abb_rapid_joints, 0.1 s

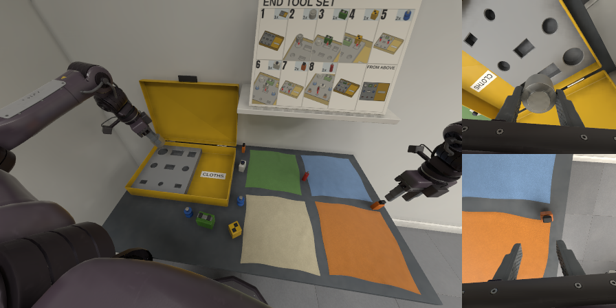R joints 114 39 -136 63 -71 29 -91, 589 -398 133, 0 0 -100, 38 -92 0, 50. L joints 129 83 -122 82 -81 14 58, 485 523 188, 29 -18 -94, 52 85 0, 47. Torso joints 654. Base. Head 22 45. Camera 131 32 608, 65 26 -71, 37 -93 0
T_ROB_R: MoveAbsJ [114.0,39.4,-135.6,63.3,-70.7,29.4,-90.9], vmax, fine, tool0;
T_ROB_R: g_MoveTo 49.9;
T_ROB_L: MoveAbsJ [129.3,83.4,-122.0,81.9,-80.5,13.9,58.3], vmax, fine, tool0;
T_ROB_L: g_MoveTo 46.8;
Set_torso [654.3];
Set_base [0.0,0.0,0.0];
Set_head [21.9,44.9];

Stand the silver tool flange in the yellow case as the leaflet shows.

T_ROB_L: MoveAbsJ [129.0,82.7,-122.1,81.0,-80.5,14.3,58.0], vmax, fine, tool0;
T_ROB_L: g_MoveTo 37.2;
